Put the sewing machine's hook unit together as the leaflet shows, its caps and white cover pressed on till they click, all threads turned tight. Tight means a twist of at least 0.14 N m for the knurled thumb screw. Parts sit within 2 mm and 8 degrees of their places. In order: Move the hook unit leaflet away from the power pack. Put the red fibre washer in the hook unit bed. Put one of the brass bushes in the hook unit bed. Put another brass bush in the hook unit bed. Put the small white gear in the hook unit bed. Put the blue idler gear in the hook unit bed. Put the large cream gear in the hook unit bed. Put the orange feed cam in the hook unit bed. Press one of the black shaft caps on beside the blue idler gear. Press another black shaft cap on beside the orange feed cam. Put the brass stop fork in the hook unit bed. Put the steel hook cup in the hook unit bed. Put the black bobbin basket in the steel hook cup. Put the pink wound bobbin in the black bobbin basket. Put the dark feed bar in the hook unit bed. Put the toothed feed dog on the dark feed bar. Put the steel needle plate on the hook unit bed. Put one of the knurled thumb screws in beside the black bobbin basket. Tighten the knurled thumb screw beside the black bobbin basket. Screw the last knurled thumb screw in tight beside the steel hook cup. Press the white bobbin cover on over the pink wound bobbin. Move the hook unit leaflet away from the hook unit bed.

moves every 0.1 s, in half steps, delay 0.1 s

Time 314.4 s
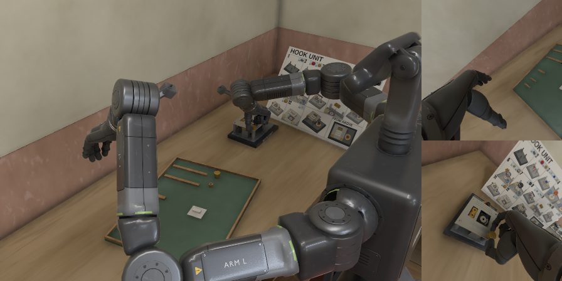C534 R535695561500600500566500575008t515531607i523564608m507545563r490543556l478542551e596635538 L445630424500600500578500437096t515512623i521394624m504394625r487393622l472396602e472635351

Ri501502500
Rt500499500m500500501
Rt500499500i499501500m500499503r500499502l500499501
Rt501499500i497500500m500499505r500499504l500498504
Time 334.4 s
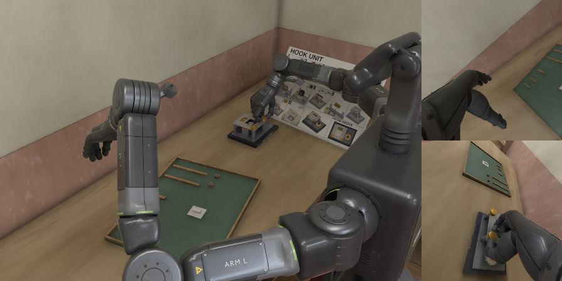C534 R545695577500600499417500445008t517530606i518562607m506544571r490540563l479539557e622642542 L445630424500600500578500437096t515512623i521394624m504394625r487393622l472396602e472635351

R504498498502602501500m500500497r500500497l500500498
R504498498500596500500m500500497l500500498
R503498497500588500500t501508496m500500497r500500497l500500498
R503498497500584500500m500500497l500501498
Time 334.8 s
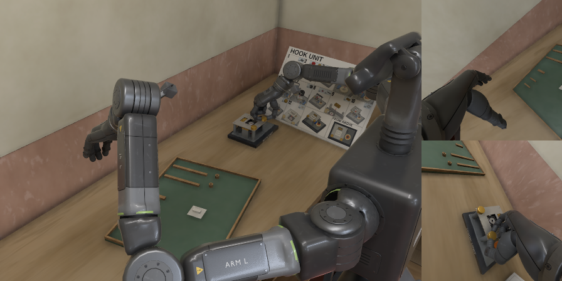C534 R546695577501600499400501508007t517531607i518563608m506544568r490540560l479539555e638638540 L445630424500600500578500437096t515512623i521394624m504394625r487393622l472396602e472635351

R503498497502582501500
R503498497502582501500m500500497r500501498l500501498
R501498496500586500500
R501498496501592498500
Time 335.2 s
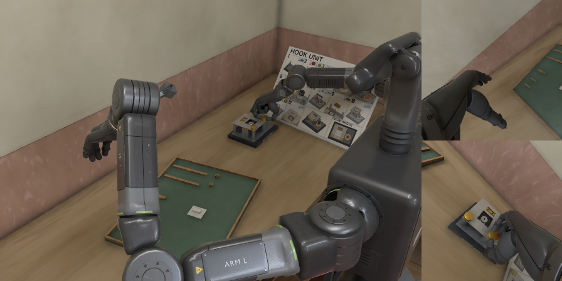C534 R546695577500600499419500559007t517531606i518563608m506544564r490541557l479540552e640637540 L445630424500600500578500437096t515512623i521394624m504394625r487393622l472396602e472635352

R501498496501604498500m500501499r499501499l500501499
R501498496501616498500e429500512
R501498496501622498500
R501498496501624498500r500502499
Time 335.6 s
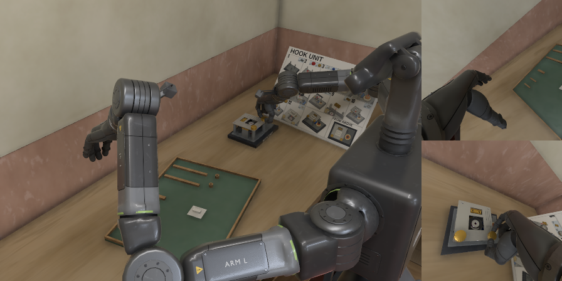C534 R546695577499600499477501597008t517531606i518563608m506545563r490541556l478541551e629637542 L445630424500600500578500437096t515512623i521394624m504394625r487393622l472396602e472635352

R499498494500624497500e383504501
R499498494500620497500t502506497i501494497
R499498494500582497500t500502499i500497499r500499500
Rt500499500i500501500
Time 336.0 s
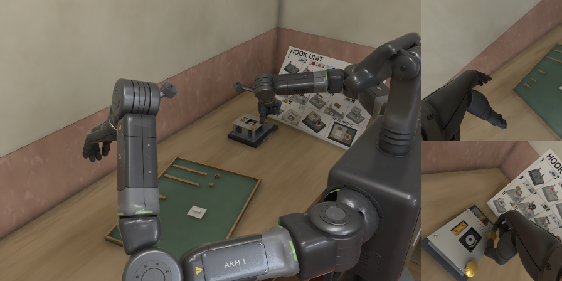C534 R546695577499600500554501584008t517531606i518563608m506545563r490543556l478541551e610638541 L445630424500600500578500437096t515512623i521394624m504394625r487393622l472396602e472635352

R501498498500504497500t500498500
R503498497500490497500
R503498500500454500500t500499500
R502498501500412500500e579488508
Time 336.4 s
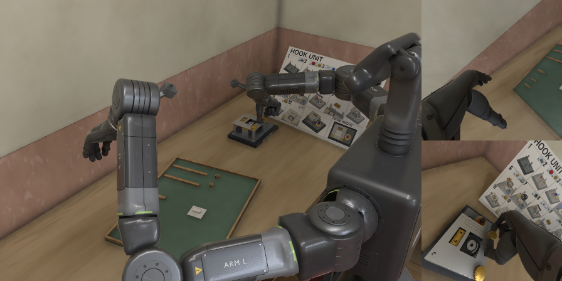C534 R546695576500600500556500583010t517529606i518565608m506545563r490542556l478541551e611638541 L445630424500600500578500437096t515512623i521394624m504394625r487393622l472396602e472635352

R503496503500384500500i500499500
R503496500500378500500
R503498500502380501500
R502498501502380501500e590494488
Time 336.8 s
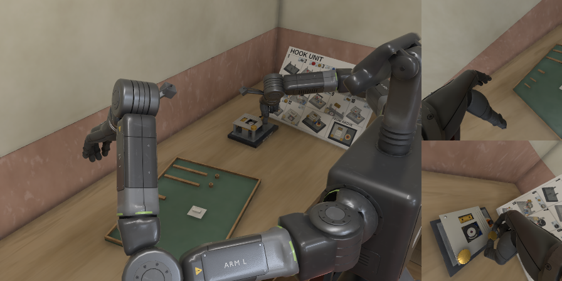C534 R546695577500600499485501599011t517529606i518565608m506545563r490542556l478541551e631637542 L445630424500600500578500437096t515512623i521394624m504394625r487393622l472396602e472635352

R502498501500392503500
R502496501499404502500i500499499
R503498500499412502500e528496494
R502496501500416503500
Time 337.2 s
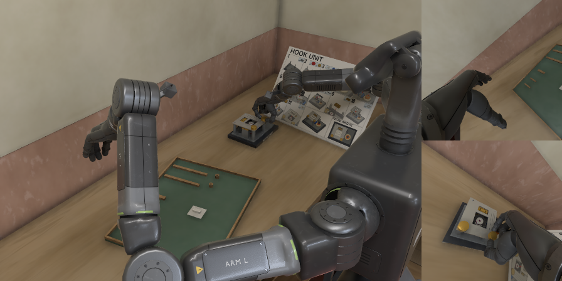C534 R546695577501600499424501565010t517529606i518565608m506545563r490542556l478541551e640636540 L445630424500600500578500437096t515512623i521394624m504394625r487393622l472396602e472635351

R500496503500418503500
R499496502500420500500
R499498502500416500500
R498496499502410501500e448542507
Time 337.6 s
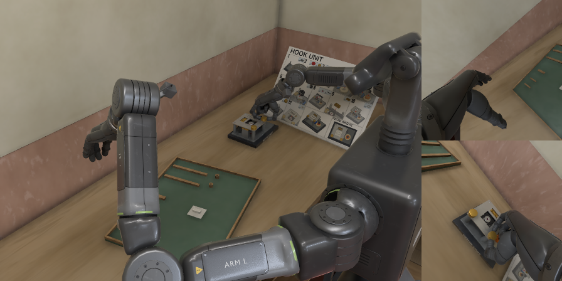C534 R546695577501600500401501517010t517529606i518565607m506545563r490542556l478541551e637638541 L445630424500600500578500437096t515512623i521394624m504394625r487393622l472396602e472635352

R498498499500404503500
R500500497499396502500
R500500497500398500500m500499512r500498510l501498509
R498496496500430500500t501503499i501497499m500499511l501498508
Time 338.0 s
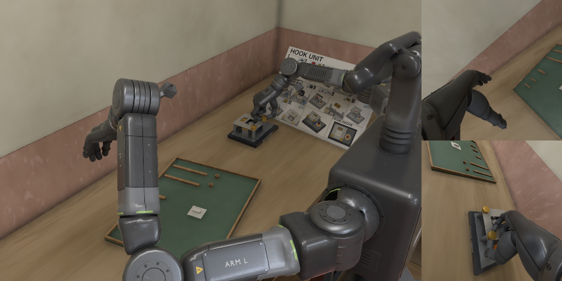C534 R546695577500600499412500453010t517529606i518565607m506544563r490542556l478541551e620644541 L445630424500600500578500437096t515512623i521394624m504394625r487393622l472396602e472635351

Rt501506498i501495498m500500505r500500505l500499504
R503496497501498498500t501509497i501493498m500500497r500500497l500500498
R504496498503504500500r500500497
Ri501494498m500500497r500500497l501501498
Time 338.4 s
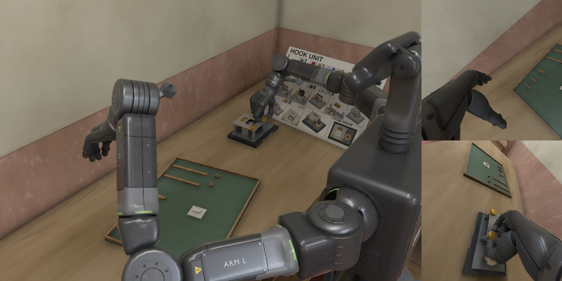C534 R545695577500600499423499436008t518530606i518563607m506543570r490540562l479539557e616644541 L445630424500600500578500437096t515512623i521394624m504394625r487393622l472396602e472635351

Rt501509496i501493497m500500497r500500497l501501498
Rm500500497l501501498
Rm500500497r500501497l500500498
hold
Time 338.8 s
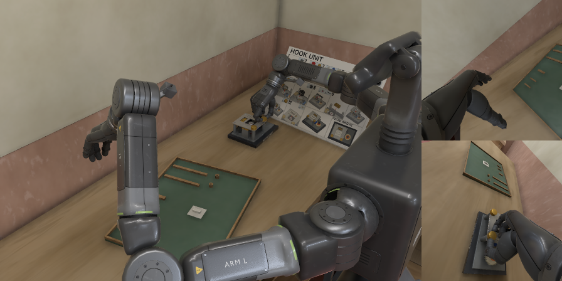C534 R545695577500600500423500437007t517531607i518563607m506543566r490540559l479540554e616644541 L445630424500600500578500437096t515512623i521394624m504394625r487393622l472396602e472635351

R501498498500524500500m500501498l500500498
R501498498500566500500
R504498498500598500500m500501498r499501499l500501498
R504496498500602500500e598484494
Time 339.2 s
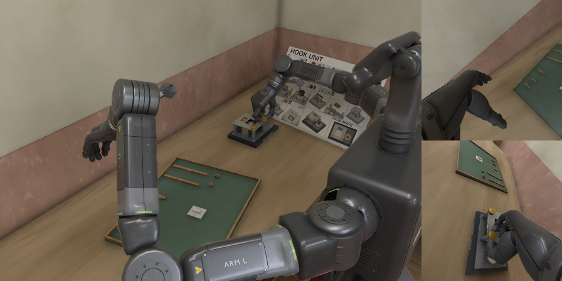C534 R546695577500600500409500460008t517531606i518563607m506544564r490541557l479540552e628644541 L445630424500600500578500437096t515512623i521394624m504394625r487393622l472396602e472635351

R504498498500596500500
R503498497500590500500t501508497r500501499l500501500
R503496497502586501500
R503498497500584500500
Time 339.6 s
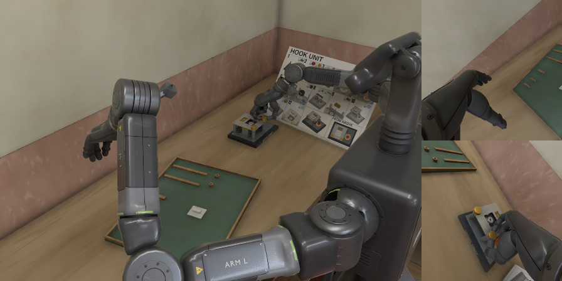C534 R546695577501600500402501522008t517531606i518563607m506545563r490542556l478542551e640641540 L445630424500600500578500437096t515512623i521394624m504394625r487393622l472396602e472635352

R501498496500586500500
R501498496500590500500
R501498496500596500500
R501498496501608498500
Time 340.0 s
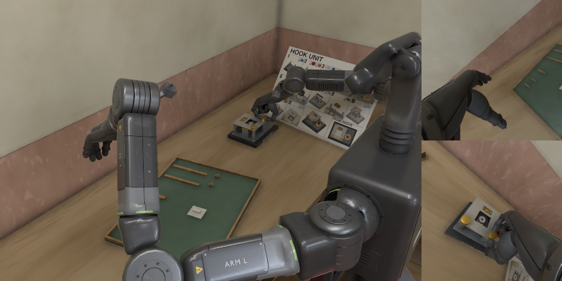C534 R546695577500600499431500572008t516531607i518563607m506545563r490543556l478542551e639640540 L445630424500600500578500437096t515512623i521394624m504394625r487393622l472396602e472635352

R501498496501618498500
R501498496501624498500e402508510
R499498494500626497500
R499498494500624497500
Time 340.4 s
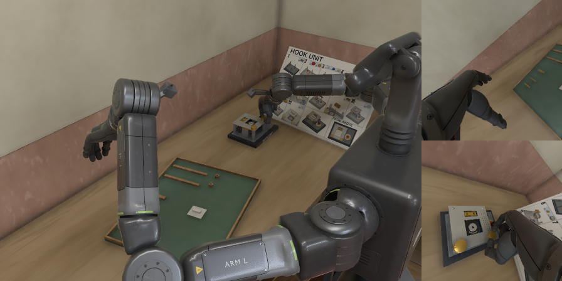C534 R546695577499600499501501600008t517531607i518563607m506545563r490543556l478542551e623642542 L445630424500600500578500437096t515512623i521394624m504394625r487393622l472396602e472635352

R499498494500614497500t501505498i501495498
R499498494500570497500t500502499i500498499
Rt500499500i500501500
R501498498500502497500t500498500i500501500
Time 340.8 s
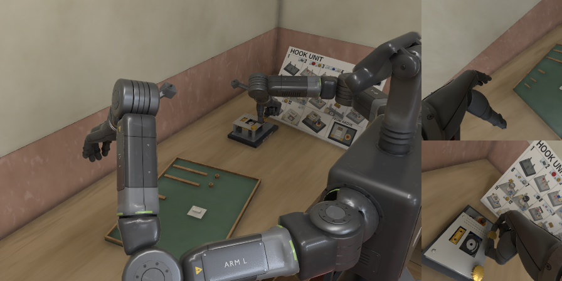C534 R546695576499600500559500581008t516531607i518564607m506545563r490543556l478542551e609645540 L445630424500600500578500437096t515512623i521394624m504394625r487393622l472396602e472635351

R501496498498486499500e509490502
R503498500500446500500
R503498500500406500500
R506498499500382500500
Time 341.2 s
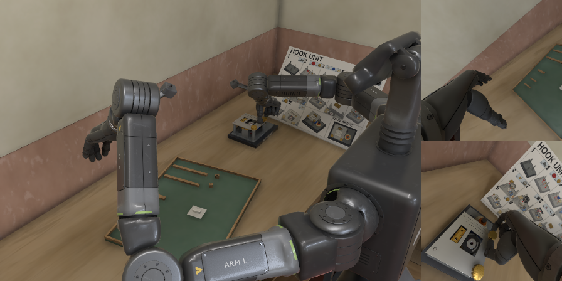C534 R546695576500600500540500591011t516529607i518566608m506545563r490543556l478542551e617643541 L445630424500600500578500437096t515512623i521394624m504394625r487393622l472396602e472635351

R504496501500378500500i500499500e607484499
R502498501502376501500
R500498500502378501500i500498499
R500496500500390503500e563488489
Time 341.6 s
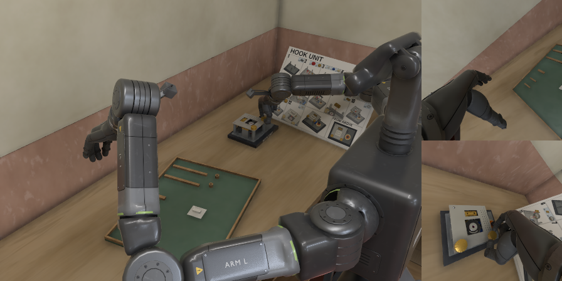C534 R546695577501600500460501592011t516529607i517565608m506545563r490543556l478542551e636641541 L445630424500600500578500437096t515512623i521394624m504394625r487393622l472396602e472635352

R502496501499404502500
R500496503499412502500
R500496503500416503500
R500496503500416503500
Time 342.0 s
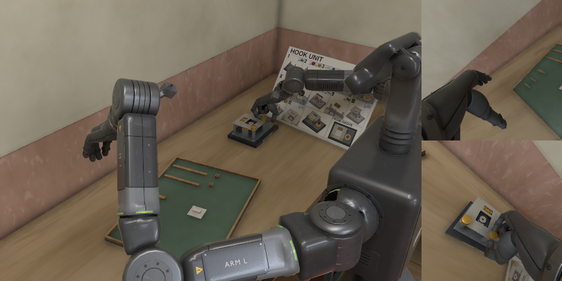C534 R546695577501600499413501549010t516529607i518565607m506545563r490543556l478542551e640640540 L445630424500600500578500437096t515512623i521394624m504394625r487393622l472396602e472635352

R500496500500416503500i500499500
R498496499502412501500
R498496499502406501500e434530508
R498498499500400500500
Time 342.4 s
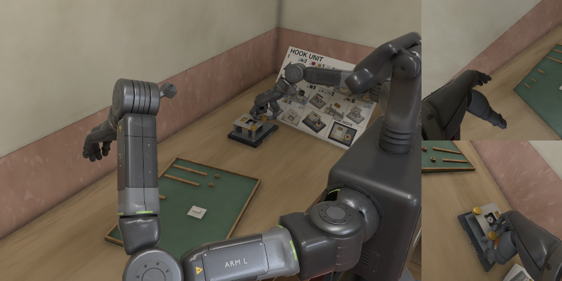C534 R546695577500600500400500502010t516529607i518564607m506545563r490543556l478542551e636642540 L445630424500600500578500437096t515512623i521394624m504394625r487393622l472396602e472635352

R500500497500394500500
R498498496500412500500t501503499i500498500m500499511r500498509l501497508
R501496496500452500500t502506497i501495498m500499509r500498507l501497506
R503496497t501509496i501493497m500500503r500500502l501499502
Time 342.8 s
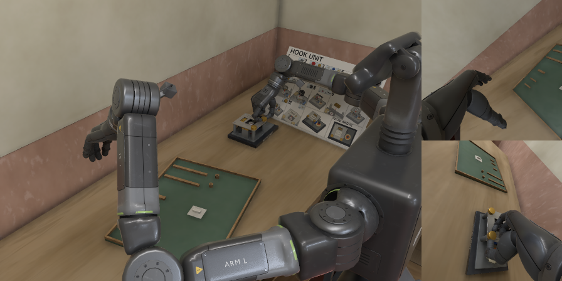C534 R545695577499600499422499437009t517529607i518563607m506543569r490541561l479540555e615646541 L445630424500600500578500437096t515512623i521394624m504394625r487393622l472396602e472635352

R504496498501502498500m500500497r500500497
R503496500501528498500r500500497l501501498
R503496500501570498500t501508497i501493497m500500497r500501497l500501498
R504496498502598501500m500500497r500501497l500501498e615492498
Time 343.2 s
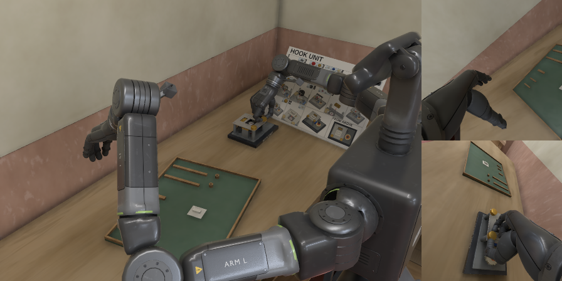C534 R545695577500600499417500445007t517531606i518563607m506543568r490541560l479540554e622646541 L445630424500600500578500437096t515512623i521394624m504394625r487393622l472396602e472635351

R504496498502604501500m500500497l500500498
R503496497502598501500m500501497r500501498l500501498
R503496497502592501500
R503496497500590503500
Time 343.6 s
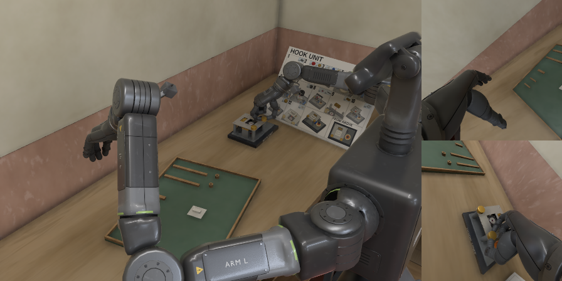C534 R546695577501600500400501508008t517531606i518563607m506544564r490542557l478541552e638643540 L445630424500600500578500437096t515512623i521394624m504394625r487393622l472396602e472635351

R501498496499588502500
R502498494500588500500
R501496496501592498500
R501498496501600498500
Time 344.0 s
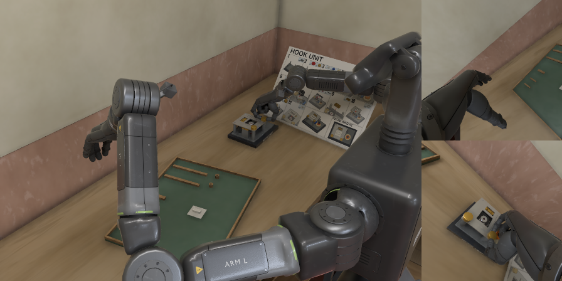C534 R546695577500600499422500563008t517531606i518563607m506545563r490543556l478542551e640642540 L445630424500600500578500437096t515512623i521394624m504394625r487393622l472396602e472635351

R501498496501610498500
R499498494501618498500
R499496494501624498500
R499496494501626498500e387512503
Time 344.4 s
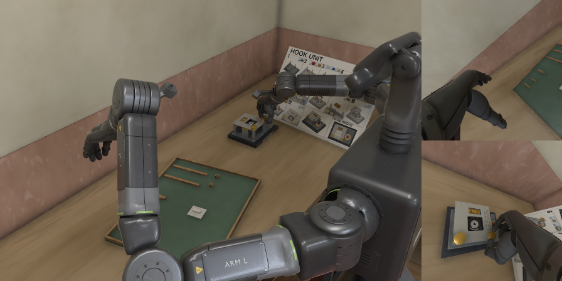C534 R546695577500600499485501599008t517531606i518563607m506545563r490543556l478542551e627645541 L445630424500600500578500437096t515512623i521394624m504394625r487393622l472396602e472635352

R498496496501626498500
R498496496501606498500t501504498i501495498
R498496496501562498500t500501500i500499500
R500496497501520498500t500499500i500501500
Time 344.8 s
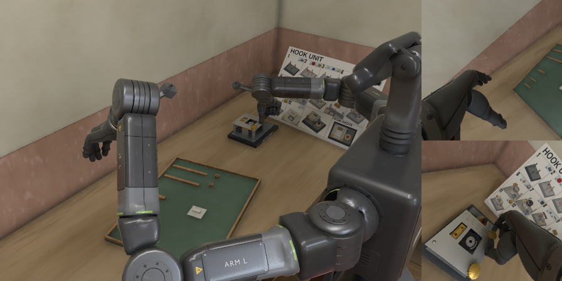C534 R546695576499600500557501582008t517531606i518563607m506545563r490543556l478542551e609647540 L445630424500600500578500437096t515512623i521394624m504394625r487393622l472396602e472635351

hold
R501498498500478500500
R503498500500436500500e555488509
R503498500500398500500
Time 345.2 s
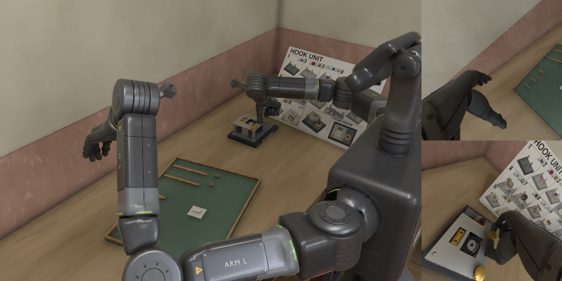C534 R546695576499600500552500585010t517530606i518566608m506545563r490543556l478542551e613647541 L445630424500600500578500437096t515512623i521394624m504394625r487393622l472396602e472635351

R504498501500380500500
R504498501500376500500e608484497
R502498501500376500500
R500496500502382501500i500499499
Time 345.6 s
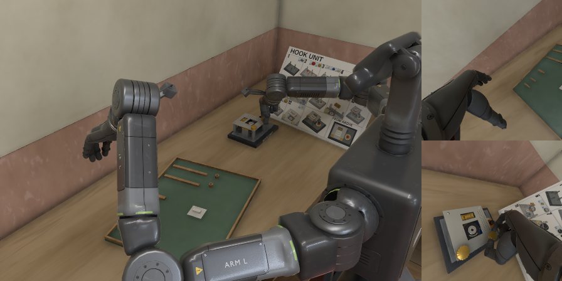C534 R546695577501600499476501597010t517530606i518565608m506545563r490543556l478542551e633643541 L445630424500600500578500437096t515512623i521394624m504394625r487393622l472396602e472635351

R500496500500392503500e556484491
R502496501500402503500
R500496503500408503500i500499500
R500496503500412503500
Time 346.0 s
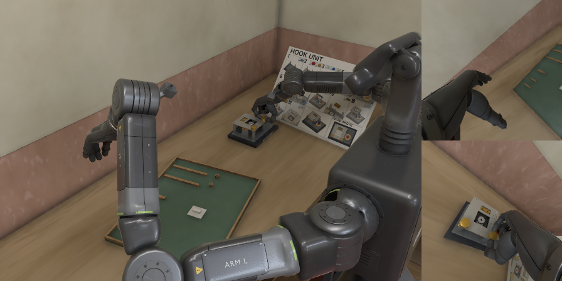C534 R546695577501600500418501558010t517530606i518565607m506545563r490543556l478542551e641642539 L445630424500600500578500437096t515512623i521394624m504394625r487393622l472396602e472635352

R500496503499414502500i500499500
R499496502499412502500
R498498499499408502500
R498496499502404501500e425530506
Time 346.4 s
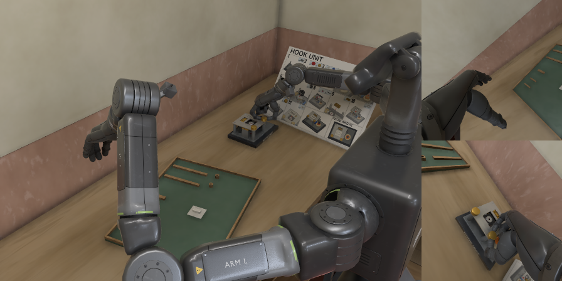C534 R546695577501600500400501503010t517530606i518565607m506545563r490543556l478542551e635644540 L445630424500600500578500437096t515512623i521394624m504394625r487393622l472396602e472635352

R498498499502396501500
R500500497500396500500t501501500i500499500m500499511r500498510l501497508
R498498496500428500500t501504499i501496499m500499510r500498508l501497507
Rt501507497i501494497m500500504r500499503l500499503
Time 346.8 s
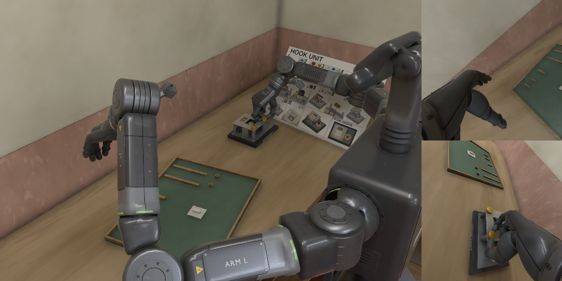C534 R545695577499600499420499440009t517530606i518564607m506543569r490541562l479539556e615647541 L445630424500600500578500437096t515512623i521394624m504394625r487393622l472396602e472635351

R503496497501496498500t500509496i501494497m500500497r500500497l501500497
R503496497501504498500i501494497l501501497
Ri501494498m500500497r500500497l501501498
Rt501508497m500500497r500500497l500500498
